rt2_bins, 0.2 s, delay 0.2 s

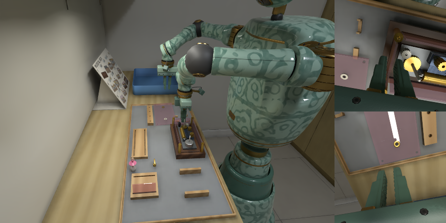R 398 -335 136, 0 0 -100, 100 -1 0, 13. L 344 -100 67, -1 1 -100, 2 100 1, 13. Base. Camera 528 703 570, -11 -86 -49, -99 11 3

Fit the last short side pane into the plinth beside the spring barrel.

0 128 128 128 128 128 128 225 138 146 148 128 128 128 225 128 128 128
